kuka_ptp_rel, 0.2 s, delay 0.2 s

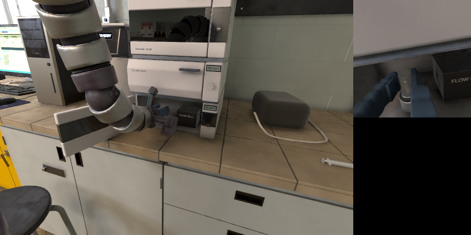R joints 56 24 -28 26 40 -24 -167, 617 -482 69, 69 -70 -18, -71 -71 0, 24. Torso joints 307. Camera -49 -191 312, 83 -43 -36, -45 -89 4

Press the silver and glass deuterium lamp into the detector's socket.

PTP_REL {A1 0.04, A2 0.02, A3 0.03, A4 -0.04, A5 -0.06, A6 0.02, A7 -0.12}
GRIP(39.6)
